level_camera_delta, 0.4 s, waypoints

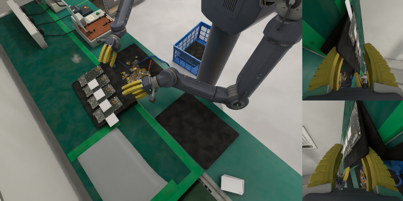R -317 774 671, -33 35 -88, 13 94 33, 56. L -170 774 461, -92 35 -17, -35 -94 -6, 60. Camera 1608, -5 88 48, 100 6 0

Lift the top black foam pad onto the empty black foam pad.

R498496498517500494531 L496496499504501483531
